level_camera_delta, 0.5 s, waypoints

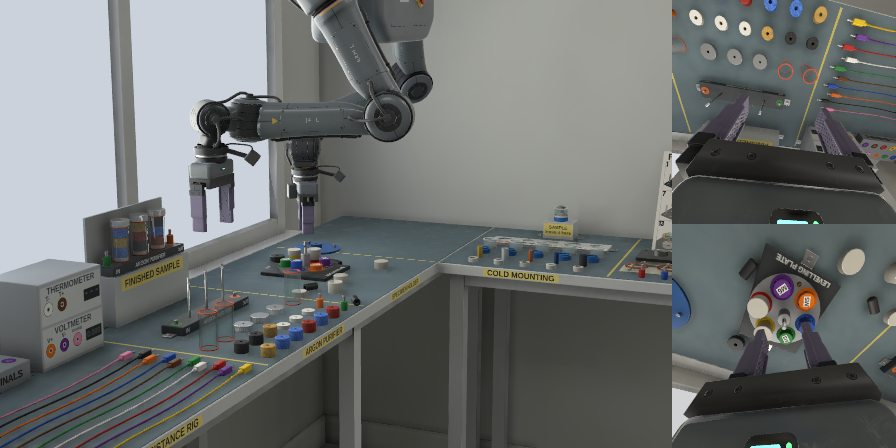R -81 544 2731, 0 100 0, 20 0 -98, 47. L -251 416 2158, 0 100 0, -42 0 -91, 94. Base. Camera 662, 0 19 98, 100 1 0

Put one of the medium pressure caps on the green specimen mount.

R583564393500569500500 L500500500 B500500500
